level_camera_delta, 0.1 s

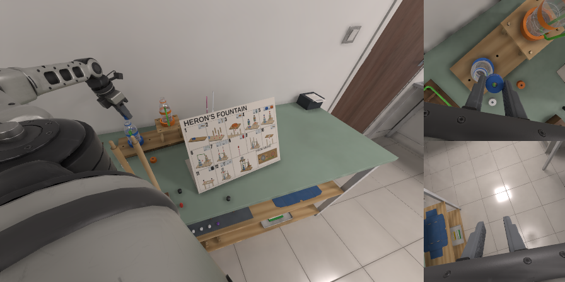R 526 171 -187, 56 82 10, 18 0 -98, 31. L -374 369 557, 13 97 20, 86 -1 -51, 29. Base. Head 45 43. Camera 574, 0 69 73, 100 0 0

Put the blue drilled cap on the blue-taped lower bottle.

R500500500 L480510512500486501490 B500500500 E499500
